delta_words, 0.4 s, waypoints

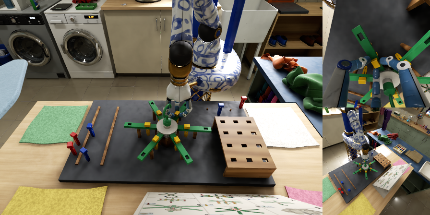R 57 516 516, 0 100 0, -2 0 -100, 26, tips 0 -23 147, 15 9 146, -19 11 146. Base. Camera 614, -1 69 73, 100 1 0

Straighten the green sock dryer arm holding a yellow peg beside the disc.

R left 4 up 9 away 3 open 9t500495500i507504500m496503500 B500500500
